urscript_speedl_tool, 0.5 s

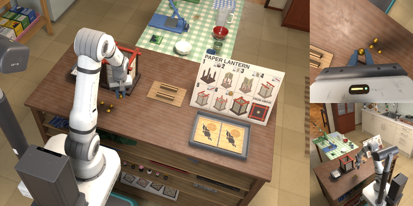R -101 1167 1026, 0 100 0, -96 0 -26, 20. Base. Camera 1282, 5 76 64, 100 -6 0

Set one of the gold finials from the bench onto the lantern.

speedl(in_tool([-0.041, -0.026, -0.203, 0.00, 0.00, -2.02]), a=5)
rq_move(255)
set_base([0.000, 0.000, 0.000])
